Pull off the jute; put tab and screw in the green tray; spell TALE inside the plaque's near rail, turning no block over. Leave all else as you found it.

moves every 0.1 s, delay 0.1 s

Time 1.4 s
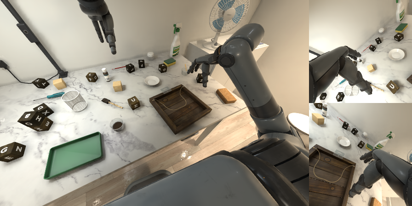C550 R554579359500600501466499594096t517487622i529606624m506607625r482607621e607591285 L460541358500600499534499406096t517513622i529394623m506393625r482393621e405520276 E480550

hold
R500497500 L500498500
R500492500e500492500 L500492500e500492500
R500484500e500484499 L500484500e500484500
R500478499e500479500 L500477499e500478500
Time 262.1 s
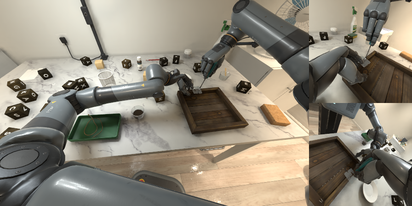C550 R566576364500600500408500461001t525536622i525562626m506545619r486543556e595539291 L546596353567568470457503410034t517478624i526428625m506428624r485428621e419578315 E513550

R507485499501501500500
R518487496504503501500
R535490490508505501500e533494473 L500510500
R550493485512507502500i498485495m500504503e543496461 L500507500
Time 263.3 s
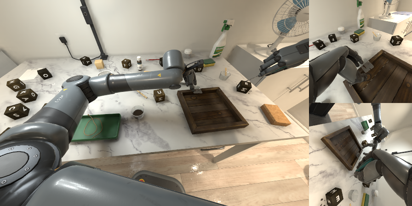C550 R625564347499587548401505490002t524536622i525562626m506546619r486543556e624535247 L554593358540591485478493403034t517478624i526428625m506428624r485427621e440564325 E513550

R558494481514508502500t498510497 L522502512506484530500
R557494481514508502500t498509497e503497479 L521502511505485528500e573468495
R556494482513508502500e500497484 L516502507504489521500
R552494483512508501500 L508500504503494512500
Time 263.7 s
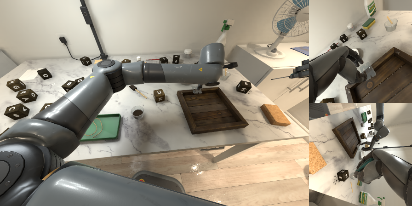C550 R650561339504575566400502503002t524536623i525562626m506546619r486543556e625535238 L561594363504600496501495400034t517478624i526428625m506428624r485427621e468552324 E513550

R536496488509505501500 L502501502502497505500
R520497494506503500500t498511496m500503502 L500500501
R508499498t498509497m500504502
hold
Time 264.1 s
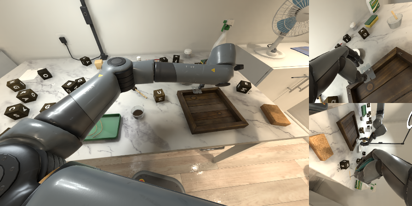C550 R662560336507569573400500509002t524536623i525562626m506546619r486543556e626536237 L562594364499600497504497400034t517478624i526428625m506428624r485427621e472551323 E513550

hold
Rm500504503
hold
hold
R500499499
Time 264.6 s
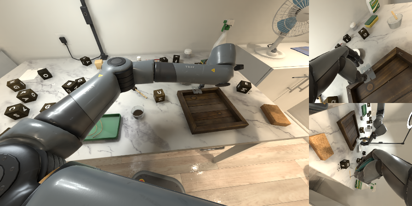C550 R662560336507569572400501509002t524536623i525562626m506546619r486543556e626536237 L562594364499600497504497400034t517478624i526428625m506428624r485427621e472552323 E513550

R499498498
hold
hold
hold
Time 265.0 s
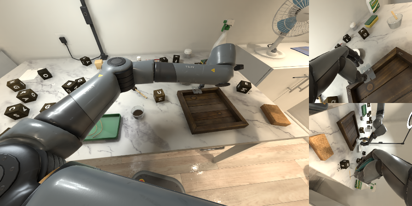C550 R662559335507569572400501509002t524536623i525562626m506546619r486543556e626535237 L562594364499600497504497400034t517478624i526428625m506428624r485427621e472552323 E513550

Lt500501500i500499500
Lt500507501i501491502m500495501r500505498
Lt500517502i502483502m500484502r502521488
Lt500528499i503473499m500476501r502532467
Lt501523498i502476497m500474499r501525458
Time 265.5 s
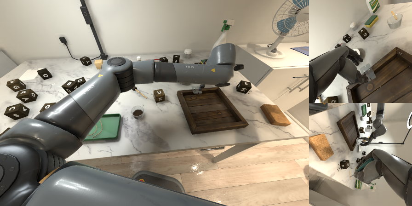C550 R662559335507569572400501509002t524536623i525562626m506546619r486543556e626535237 L562594364499600497504497400069t517496625i528409626m506412626r487451605e472552323 E513550

Lt501515498m500481498r500509463
Lt500509498r500500480
hold
Lr500500497
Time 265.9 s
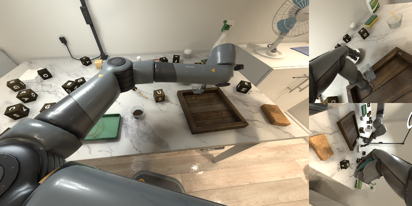C550 R662559335507569572400501509002t524536623i525562626m506546619r486543556e626535237 L562594364499600497504497400096t517512622i529394623m506394625r487460568e472552323 E513550

L500501500t500493501i500504501m500505500
L500502500t500488502i499510501m500511500
L500504500t500486501i499513501m500512500
L500508500501501500500i499507500m500510500
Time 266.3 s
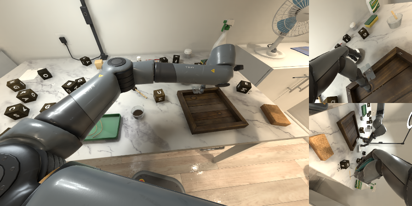C550 R662559335507569572400501509002t524536623i525562626m506546619r486543556e626535237 L562595364499600497504497400082t517503623i528405625m506404625r487460567e472552323 E513550

L500511499i500504500m500505500
L500512499i500503500m500503500
L501512499501500500500t500507499i500502500m500502500
L501512499t500499501i500504500m500504500r500500498
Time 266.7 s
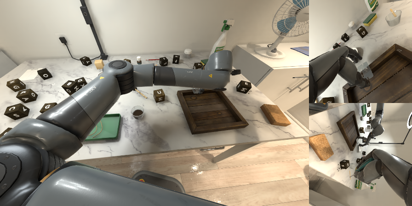C550 R662559335507569572400501509002t524536623i525562626m506546619r486543556e626535237 L562600364499600499503499400073t517499624i528409625m506409625r487460567e472555323 E513550

R500500500 L500510499501500499500t500498500i500501500m500501500r500499500
L500507500m500499500r500500501
Li500499500r500500501
Li500499500
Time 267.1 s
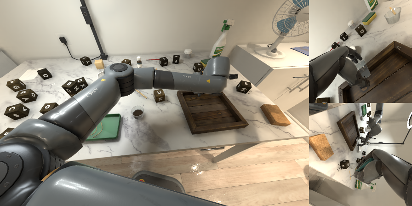C550 R662559335507569572400501509002t524536623i525562626m506546619r486543556e626535237 L562603363500600500503500400070t517497624i527410625m506410625r487460567e472556323 E513550

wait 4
Lt500496500i500504500m500505500
Lt500490500i499510500m500510500
Lt500498500i500501500m500501500
Lt500494500i500502500m500502500r500500497
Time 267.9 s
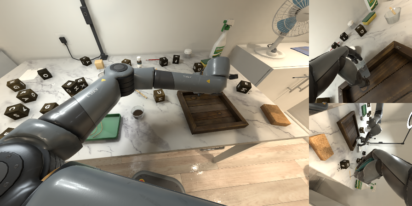C550 R662559335507569572400501509002t524536623i525562626m506546619r486543556e626535237 L562603364500600500503500400058t517491624i527416625m506416625r487460567e472556323 E513550

Lt500494500i500502500m500503500
Lr500500497
Lt500495500i500503500m500504500r500500497
Lt500494500i500504500r500500497
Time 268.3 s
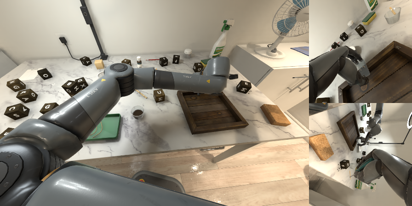C550 R662559335507569572400501509002t524536623i525562626m506546619r486543556e626535237 L562603363500600500503500400055t517489624i527417625m506418625r487460563e472556323 E513550

Lm500503499r500500497
Lt501494499m500503499r500500497
Lt500495499i500504499m500504499r500499498
Lt500497499m500503500
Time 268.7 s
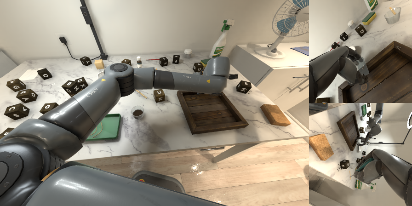C550 R662559335507569572400501509002t524536623i525562626m506546619r486543556e626535237 L562603364500600500503500400048t517485624i527419625m506421624r487459560e472556323 E513550

Lt500498500i500503500r500499500
Lt500499500m500500501r500500502
Lt500499500i500501500m500499500
Lt501499500i500501500m500499500r500501503
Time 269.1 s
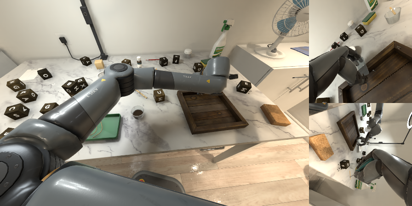C550 R662559335507569572400501509002t524536623i525562626m506546619r486543556e626535237 L562603364500600500503500400047t516485623i527421625m506423624r487459560e472556323 E513550

hold
Lt501500500r500500503
L500498500m500499500r500500502
L500493500r500500502
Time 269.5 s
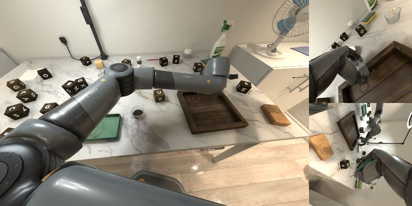C550 R662559335507569572400501509002t524536623i525562626m506546619r486543556e626535237 L562603364500600500503500400048t517486623i527420625m506422624r487459564e472556323 E513550

L500488499t499499500
L499481499
L499471500e500484501
L498463500500501500500t500499500r500500501e498480502
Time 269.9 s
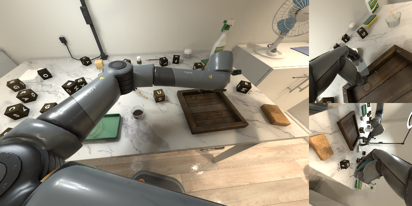C550 R662559335507569572400501509002t524536623i525562626m506546619r486543556e626535237 L562595363500600500503500400049t516486623i527421625m506422624r487459565e472552323 E513550

L497458498500502500500e496479501
L488460495500507501500
L476465491500515501500
L465471487500521500500
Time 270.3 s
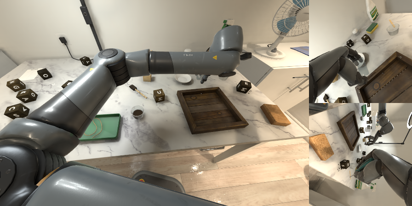C550 R662559335507569572400501509002t524536623i525562626m506546619r486543556e626535237 L557578361500600500491500400049t516486623i527421625m506422624r487459565e464545325 E513550

L458476484499524500500
L455478483499526500500
L455478482499528501500
L455478482499528501500
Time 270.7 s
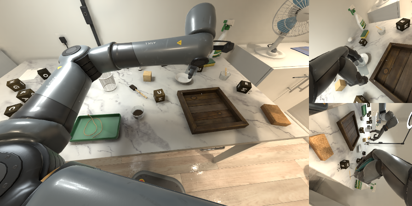C550 R662559335507569572400501509002t524536623i525562626m506546619r486543556e626535237 L538567354500600501454500411049t516486623i527421625m506422624r487459565e438545326 E513550

L455478482499528501500e446497486
Ri498486495m500503501 L454479482499528501500t501499500
L455480482499527500500
L455485482499527500500
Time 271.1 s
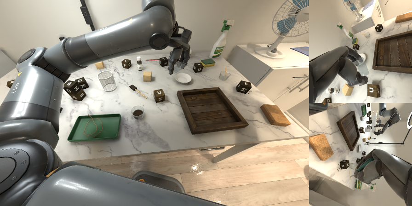C550 R662559335507569572400501509002t524536623i525562626m506546619r486543556e626535237 L519558346500600501422501438049t517486624i527421625m506422624r487459565e415544318 E513550

L455492481499526501500
L455500480498525501500
L456508479498525501500
L457514478499524501500t500499500
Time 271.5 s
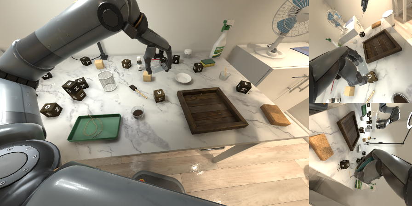C550 R662559335507569572400501509002t524536622i525562626m506546619r486543556e626535237 L502557339500600501406500467049t517487624i527421625m506422624r487459565e402546309 E513550

L457519478499523501500
L456522478498523500500
L456523477498523501500
L459521478498521501500e480488459
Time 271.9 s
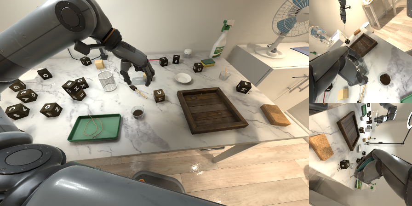C550 R662559335507569572400501509002t524536622i525562626m506546619r486543556e626535237 L481566328500600501400500505049t517487624i527421625m506422624r487459565e385546288 E513550

L464519480498520501500e485483462
L467518482499518501500e489504474
L464519481499519501500e490534484
L458522479498521500500e491548483
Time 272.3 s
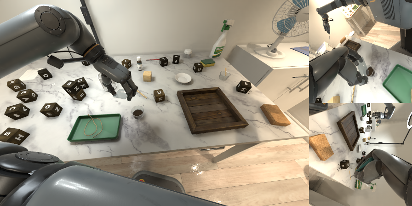C550 R662559335507569572400501509002t524536622i525562626m506546619r486543556e626535237 L467573321500600501404499530049t517487624i527421625m506422624r487459566e380544277 E513550

L456523478498522500500
L458523478499522501500
L466524481499518502500e498525480
L475526486499513502500e497507480
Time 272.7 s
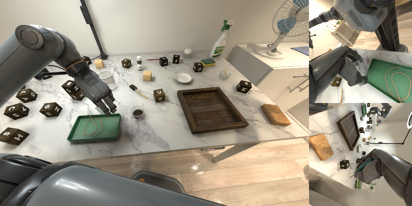C550 R662559335507569572400501509002t524536622i525562626m506546619r486543556e626535237 L448584311501600501420500560049t517487624i527421625m506422624r487459566e377566266 E513550

L485529493499508501500e496493483
L494530497e496495486
L498522500
Rm500504503 L499514500
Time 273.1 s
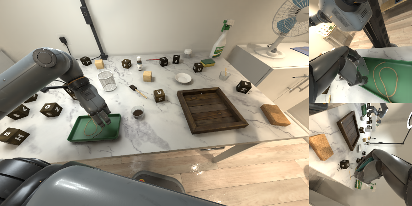C550 R662559335507569572400501509002t524536622i525562626m506546619r486543556e626535237 L444596309500600500425500566049t517487624i527421625m506422624r487459566e376566260 E513550

L500507500
hold
hold
L500501500
L500504500
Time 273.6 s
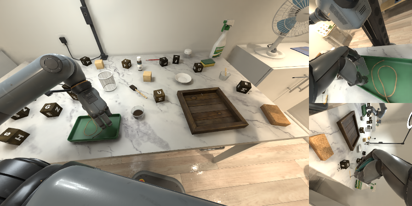C550 R662560335507569572400501509002t524536622i525562626m506546619r486543556e626535237 L444598309500600500425500566049t517487624i527421625m506422624r487459566e376566260 E513550

L500511499
L500516500
L500518500
L500517500
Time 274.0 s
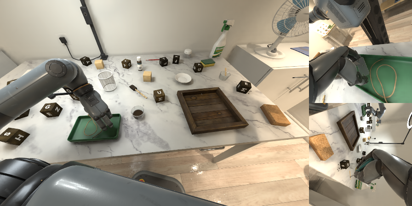C550 R662559335507569572400501509002t524536622i525562626m506546619r486543556e626535237 L444603309500600500425500566049t517487624i527421625m506422624r487459566e376568259 E513550

L500512500
L499507500
Lt500499500i500501500
Lt500501500i500499500
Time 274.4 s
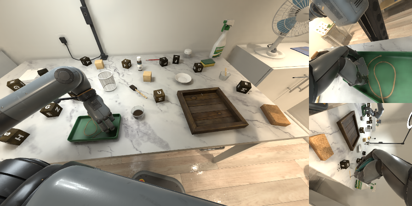C550 R662559335507569572400501509002t524536622i525562626m506546619r486543556e626535237 L444607309500600500425500566049t517486624i527421625m506422624r487459566e376568259 E513550

L500501500t500502500i500498500m500498500
Lt500503500i500497500m500497500
Lt500504500i500497500m500497500
Lt500507500i501493500m500494500
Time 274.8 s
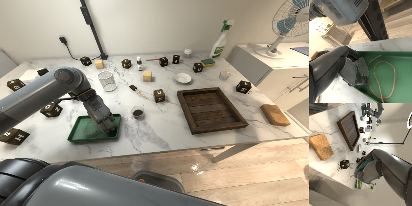C550 R662560335507569572400501509002t524536622i525562626m506546619r486543556e626535237 L444607309500600500425500566051t517487623i527420624m506420624r487459566e376568259 E513550

Lt500511500i501489500m500489500r500500501
Lt500510500i501489500m500489500
Lt500507500i501492500m500491501
Li500499500m500494501
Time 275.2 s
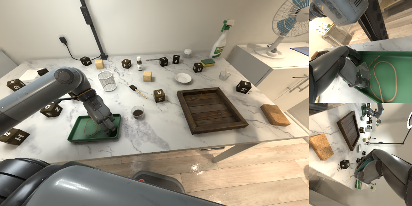C550 R662560335507569572400501509002t524536622i525562626m506546619r486543556e626535237 L444608309500600500425500566074t517499624i528407625m506410624r487459566e376568258 E513550

Li500503500
Lt500497500i500504500
Lt500496500
Lm500498500
